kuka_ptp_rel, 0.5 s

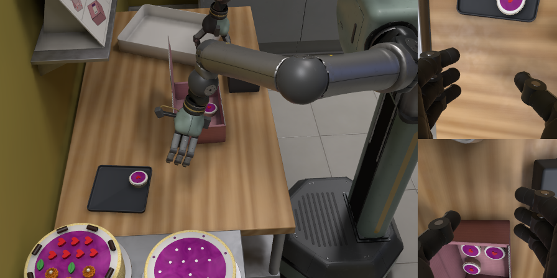R joints 114 49 -120 117 -68 -1 -25, 513 -256 951, 18 0 -98, -98 0 -18, 59, tips 0 -39 145, 23 37 146, 0 37 147, -23 38 146. L joints 114 34 -122 99 -68 -4 -120, 626 238 981, 32 14 -94, -4 -99 -16, 60, tips 0 39 145, 23 -37 147, 0 -38 147, -23 -37 147. Torso joints 736. Base. Camera 569 1154 1992, -2 -69 -73, -100 5 -2

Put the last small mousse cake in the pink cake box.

R: PTP_REL {A1 0.17, A2 0.04, A3 0.07, A4 0.15, A5 -0.15, A6 0.10, A7 0.11}
R: GRIP(59.8)
L: PTP_REL {A1 -8.36, A2 -11.76, A3 -2.94, A4 -26.41, A5 6.33, A6 5.75, A7 -8.26}
L: GRIP(59.0)
SET_torso({t1 -1.1})
